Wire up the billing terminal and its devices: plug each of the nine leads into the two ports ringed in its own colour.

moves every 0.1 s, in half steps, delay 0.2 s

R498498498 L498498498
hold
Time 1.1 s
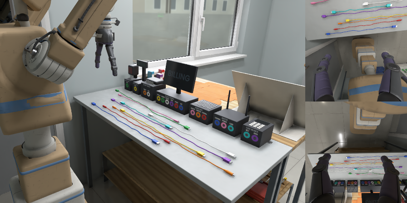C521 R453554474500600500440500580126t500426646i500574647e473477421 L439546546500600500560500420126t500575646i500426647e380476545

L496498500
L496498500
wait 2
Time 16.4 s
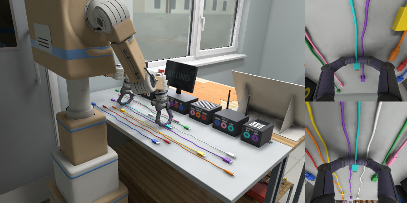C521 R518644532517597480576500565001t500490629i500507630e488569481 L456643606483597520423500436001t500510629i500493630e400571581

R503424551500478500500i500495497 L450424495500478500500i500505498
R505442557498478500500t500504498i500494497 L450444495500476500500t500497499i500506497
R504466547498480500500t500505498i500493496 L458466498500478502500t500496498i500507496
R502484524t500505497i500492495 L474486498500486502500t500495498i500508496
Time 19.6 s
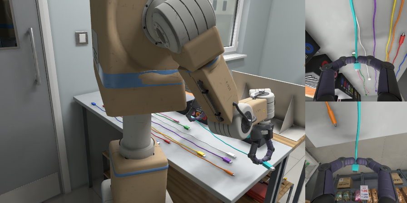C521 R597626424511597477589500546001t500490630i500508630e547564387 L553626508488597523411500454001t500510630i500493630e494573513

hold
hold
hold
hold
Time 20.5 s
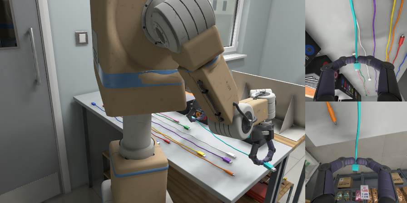C521 R597626424512597477588500547001t500490630i500508630e548564387 L553626509488597523411500454001t500510630i500493630e494573513

R535496517498454500500 L525496488502534502500
R537496517500450500500 L527498486500538502500
R537496517500446498500 L527498486500540500500
R533496517500446498500 L528496484502540500500
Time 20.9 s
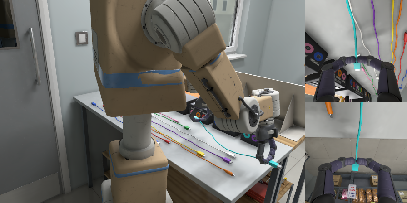C521 R605626428519596481568501573001t500490630i500508630e553559388 L559626506493596526403499478001t500510630i500493630e498572511

R527496517500448500500 L526496484502538502500
R525498516498448500500 L526498484500540502500
R523498514498448500500 L526498484500540500500
R519498512500446500500 L522498484500540500500
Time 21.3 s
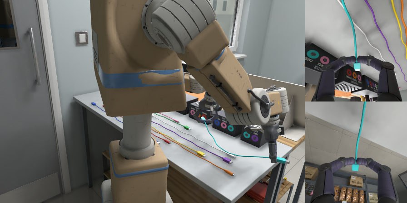C521 R612626432525596488538501592001t500490630i500508630e559554388 L564626504499596528400498504001t500510630i500493630e501571510

R515498511500448500500 L520498484502538502500
R511498513500448500500 L522498484502538502500
R509496511500448500500 L522500484500538500500
R509498511498446500500 L522504484500540500500
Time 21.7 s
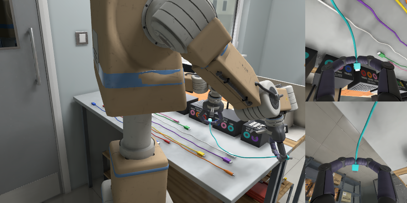C521 R616626435528596498499502600001t500490630i500508630e562551387 L570626500506596528406496533001t500510630i500493630e503570508

R509498511498448498500 L519506486500538500500
R507498513500452500500 L521512488500536502500
R507496511500456500500 L521518492502534502500
R507496509500462500500 L520524498502528500500
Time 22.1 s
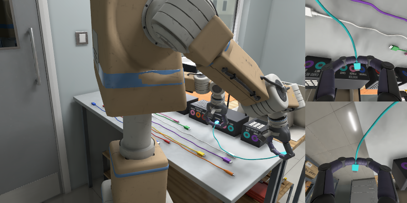C521 R619626438527596508460504591001t500490630i500508630e566547387 L575628497513596525420495559001t500510630i500493630e505569507

R505496507500468500500 L518528502500524500500
R504496504500478500500 L514526505498516500500
R500496502500488500500 L509522507500508500500
L507512507500504498500
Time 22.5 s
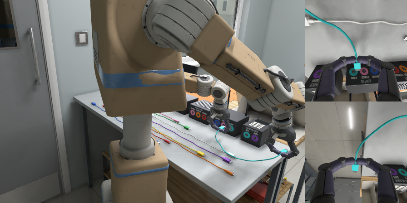C521 R621627441524596515437504577001t500490630i500508630e567543390 L580634497517596523434494574001t500510630i500493630e508567508

R496496498 L505500507
R496496498500500498500 L503498506500500500500
L502498504
hold
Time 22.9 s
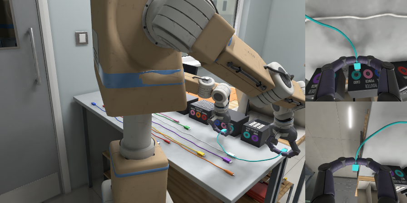C521 R622627441523596516434504575001t500490630i500508630e568542390 L582637498518596523436494576001t500510630i500493630e509567508

L498496500
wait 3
R494496497
R492496497 L496498500
hold
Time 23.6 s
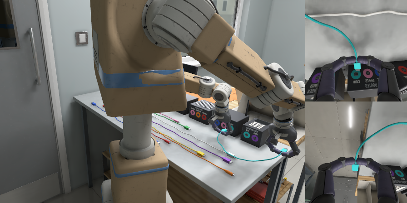C521 R622627441524596516434504575001t500490630i500508630e567543390 L583637498518596523436494576001t500510630i500493630e509566508

hold
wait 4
L500496500
L504496500
L508496503500502500500
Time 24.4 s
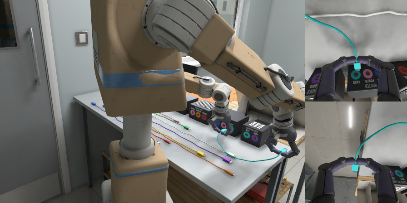C521 R621627441524596516434504575001t500490630i500508630e567543389 L582637498518596523436494576001t500510630i500493630e509566508

L508496503
L508496503
L508496503502500500500
L508496503
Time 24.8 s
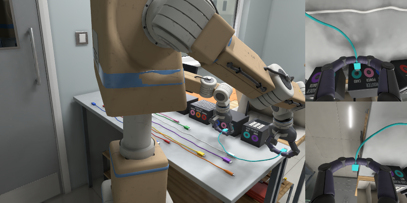C521 R621627441524596516434504575001t500490630i500508630e567543389 L585637499518596522436494577001t500510630i500493630e511565508

L508496505
L507494507500502500500
L507496507
L505498507
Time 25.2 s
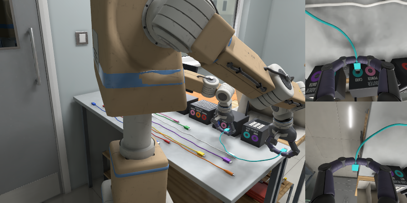C521 R621627441524596516434504575001t500490630i500508630e567543389 L587636500518596523436493577001t500510630i500493630e514563507

L505496507
L505496507
L505496507
L505496507
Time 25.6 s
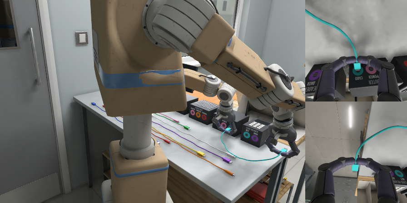C521 R621627441524596516434504575001t500490630i500508630e567543389 L589637502518596523437493577001t500510630i500493630e516562507

L507496509
R496496498 L509494511
L511494511
L511494511
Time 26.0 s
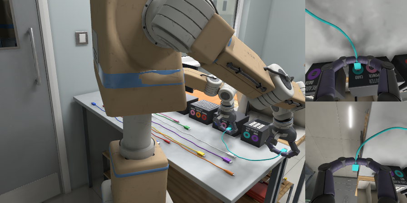C521 R621627441524596516434504575001t500490630i500508630e567543389 L590637503517596523437493577001t500510630i500493630e517561507

L498496500500500500500
hold
hold
hold
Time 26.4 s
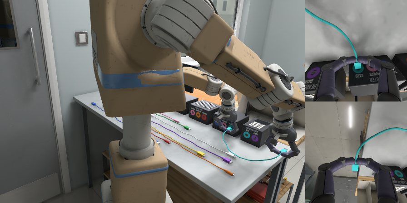C521 R621627441524596516434504575001t500490630i500508630e567543389 L591636503517596523437493577001t500510630i500493630e518560507

hold
hold
L501496506500498498500
L505494509
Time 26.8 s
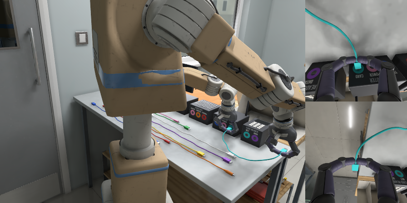C521 R621627441524596516434504575001t500490630i500508630e567543389 L591637503517596523437493577001t500510630i500493630e518560507

L509494513
L513494515
L516492518
L514494517
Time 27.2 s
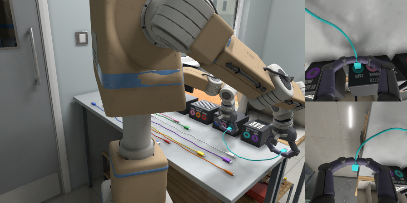C521 R621627440524596516434504575001t500490630i500508630e567543389 L591637504517596524437493577001t500510630i500493630e519559506

L515492513
hold
hold
hold
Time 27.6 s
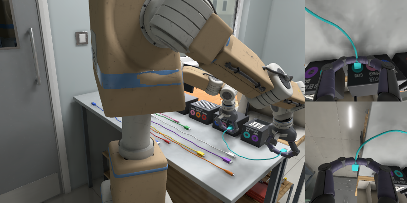C521 R621626440524596516434504575001t500490630i500508630e567543390 L592637504517596524437492577001t500511629i500493630e520558506

L507492507
L500492502t500496498i500506497
L494494499t500496498i500505497
L492494497
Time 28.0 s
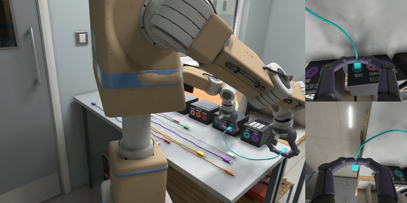C521 R621627441524596516434504575001t500490630i500508630e567543390 L591637504517596524436493577001t500511630i500493630e519559507

Lt500496499i500505498
hold
L494496497
hold
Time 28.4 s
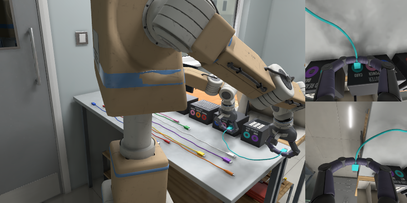C521 R621627441524596516434504575001t500490630i500508630e567543389 L591636504518596523436493577001t500511630i500493631e517560507

Li500505497
L496496498t500499499i500502498
R492494497 L494492495t500503499i500496499
R479492492 L491474491t500505500i500493500
R461490484 L483456488t500505500i500492500
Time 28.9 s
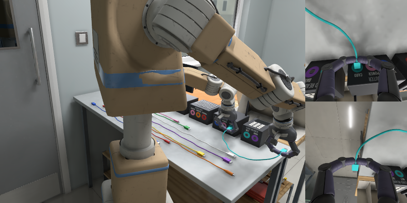C521 R621626441524596516434504575001t500490630i500508630e567544388 L591635503518596523436493577004t500512630i500491630e517561507

R440490472 L461446486
R425492467 L437444490t500501500
R419496466 L422460513
R421502467 L418482537
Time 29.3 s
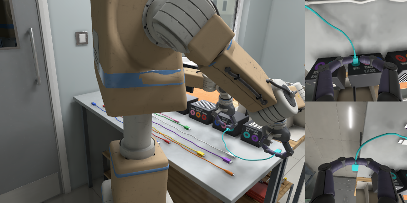C521 R610625436524596516434504575001t500490630i500508630e564553376 L583626501518596523437493577014t500516630i500485630e508567509

R436506474 L432494540
R453506482 L447498531
R477504492t500504498i500493496 L470500515
Rt500503499i500496498
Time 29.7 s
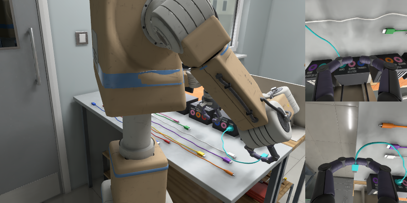C521 R595626430524596516434504575001t500490630i500508630e558560367 L568623508518596523437493577015t500516630i500484630e493573513

Rt500502499
hold
hold
hold
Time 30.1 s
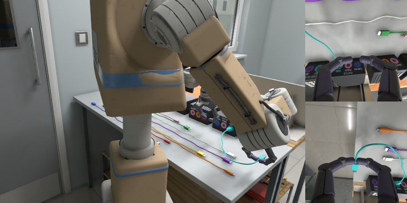C521 R595627430524596516434504575001t500490630i500508631e558560367 L567624509518596523436493577015t500516630i500484630e492574513

hold
R498498502
hold
R498496500
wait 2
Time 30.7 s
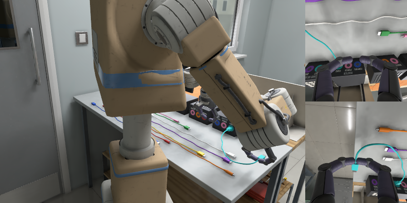C521 R595627430524596516434504575001t500490630i500508631e558560368 L567624509518596523436493577015t500516630i500484630e492574513

B500503503
B499512513
B498524526
B496536539
B495546550
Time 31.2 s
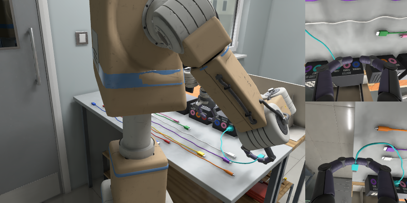C521 R594627435523596517432503573001t500490630i500508631e558560376 L564623513517596524434493575015t500516630i500484630e487574518

B494553557
B493558562
B493559563
B493557562
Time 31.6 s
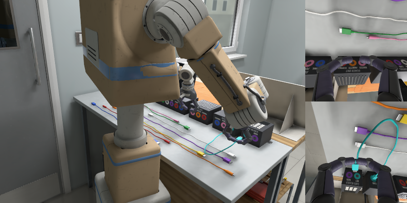C521 R580627479520596520420504560001t500490630i500508631e557560410 L537624550512596526422493562015t500516630i500484630e462574538

B494553557
B495545549
B496535537
B498523524
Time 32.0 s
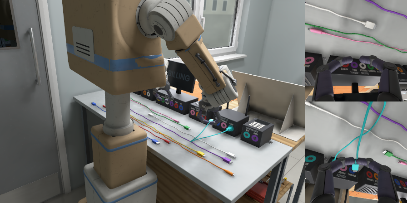C521 R561627516516596523411504545001t500490630i500508631e550560443 L506624578508596528412494547015t500516630i500484630e435574553

B499510511
hold
hold
hold
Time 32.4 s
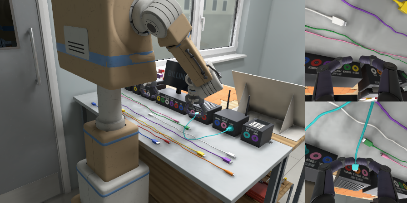C521 R555627524515596524409504541001t500490630i500508631e547560451 L497624584507596528410493544015t500516630i500484630e428574557

hold
R496496502
hold
hold
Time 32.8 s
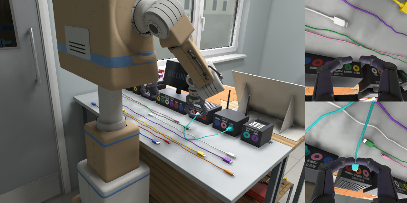C521 R555627524515596524409504541001t500490630i500508631e547560451 L497624584506596529410493544015t500516630i500484630e427574557

R514496479500504500500
R530494457500506500500
R548494434500510500500
R562494415500514500500
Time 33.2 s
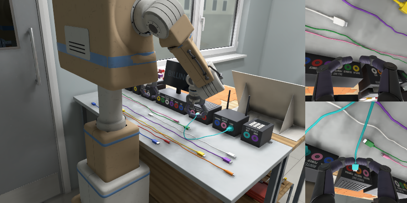C521 R557627521516596524410504543001t500490630i500508631e549560448 L497624584507596529410493544015t500516630i500484630e428574557

R569494406498518500500
R573494402498520498500
R573496404498522498500
R571498408498524500500
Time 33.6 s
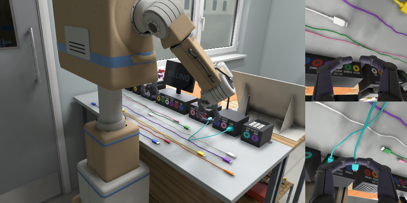C521 R572626503518596521415505553001t500490630i500508631e554559432 L498624584506596529410493544015t500516630i500484630e428574557

R568506416498524500500
R565516428498524498500
R555528449498520498500
R541536472500514498500
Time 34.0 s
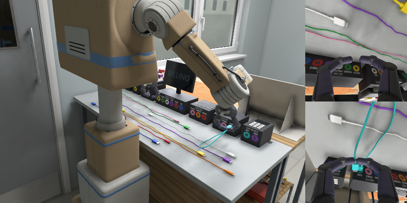C521 R588627484522596517426506567001t500490630i500508631e557555419 L498624584506596529410493544015t500516630i500484630e428574557

R525536490500508498500t500503498i500495497
R514526501500504498500t500504498i500494497
R507512507i500493496
R503502506i500494497
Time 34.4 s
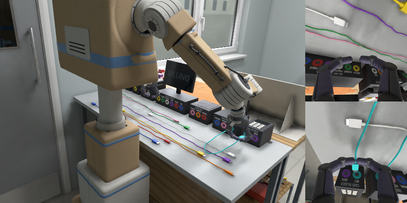C521 R596635478524596514432506573001t500490630i500508631e556555419 L498624584506596529410493544015t500516630i500484630e428574557

R503496506t500502499i500496498
hold
hold
R498496502
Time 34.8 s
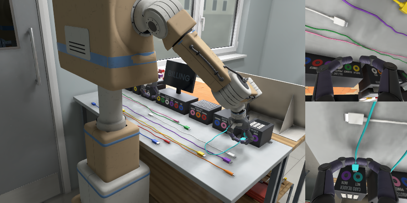C521 R598637479525596514433506574001t500490630i500508631e557555420 L498623584506596529410493544015t500516630i500484630e428574557

hold
hold
hold
hold
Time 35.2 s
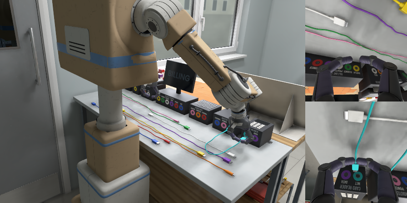C521 R598637480525596514433506574001t500490630i500508631e557555421 L498624584506596529410493544015t500516630i500484630e428574557

hold
R496496502
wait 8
L496498502
hold
hold
hold
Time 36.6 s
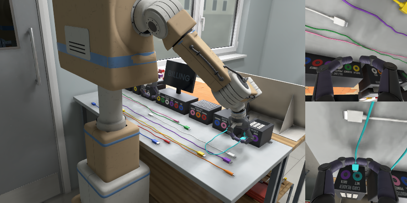C521 R598636480525596514433506574001t500490630i500508631e557555421 L498624584506596529410493544015t500516630i500484630e427574557

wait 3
R499498512500504500500
R502498522500508498500
R504496524500508498500
R502496518500506498500
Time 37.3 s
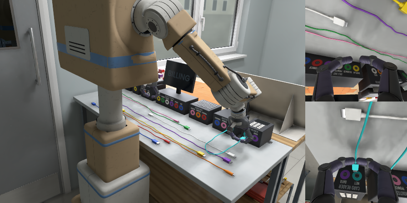C521 R599637482525596514435507575001t500490630i500508631e557556423 L497624584506596529410493544015t500516630i500484630e427574557

R499496510
hold
hold
hold
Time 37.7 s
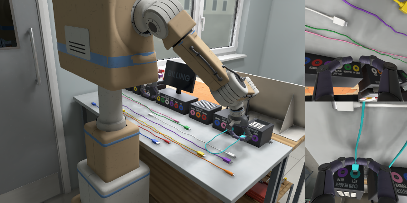C521 R599637485526596513437507577001t500490630i500508631e556556426 L497624584506596529410493544015t500516630i500484630e427574557

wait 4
R500496500
R504496502500500498500
R505496507
R505496509
R505496509
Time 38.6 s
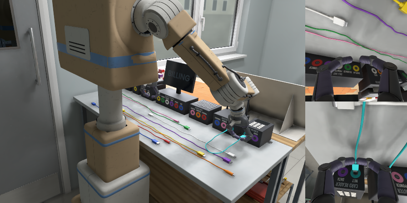C521 R600637485527595513437507577001t500490630i500508631e557556427 L497624584506596529410493544015t500516630i500484630e427574557

R505496507
R505496507
R505496507
R507496507
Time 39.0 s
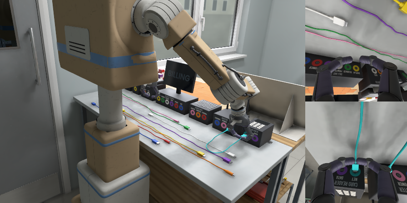C521 R602637487527595513437507577001t500490630i500508631e557555429 L497624584506596529410493544015t500516630i500484630e427574557

R507496509t500503498
R509494511i500495497
R511494511t500504498i500494497
R511494511i500493496
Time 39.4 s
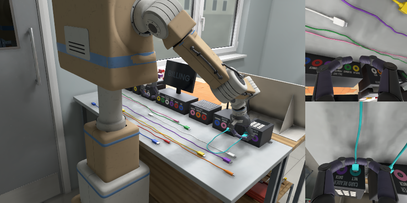C521 R603637488527595513437507577001t500490630i500508631e558555431 L497624584506596529410493544015t500516630i500484630e427574557

R513492513t500505498i500492496
R496496500t500505497i500492495
hold
hold
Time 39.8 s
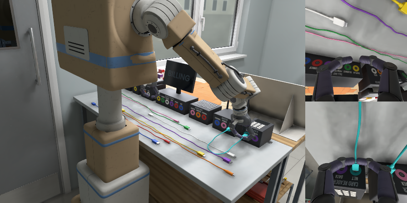C521 R604637488527595513437508577001t500490630i500508631e558555431 L497624584506596529410493544015t500516630i500484630e428574557

R498494502
hold
hold
R504492504
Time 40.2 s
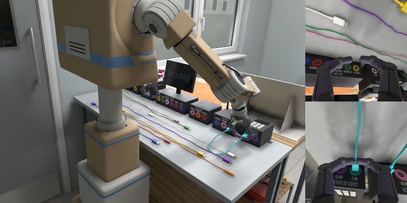C521 R603637488527595513437507577001t500490629i500508630e558555431 L498624584506596529410493544015t500516630i500484630e427574557

R507492509
R511492513
R515490515
R516490518
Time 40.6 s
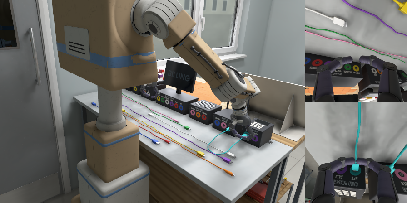C521 R604637488527596512436508577001t500490629i500508630e558554432 L497623584507596529410493544015t500516630i500484630e428574557

R520490520
R515492515
hold
hold
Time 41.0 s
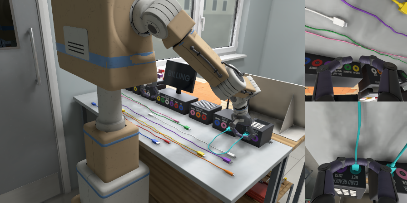C521 R605637489527596512436508577001t500490629i500508630e558554434 L497623584507596529410493544015t500516630i500484630e428573557

R507492509
R500492502t500504499i500493497
R494492499
R492494497t500503499i500494498
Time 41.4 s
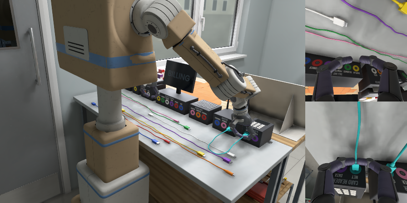C521 R605637489527595513437508577001t500490629i500508630e558554433 L498624584506596529410493544015t500516630i500484630e428574557

R492494497
hold
R494496497t500502499i500496498
hold
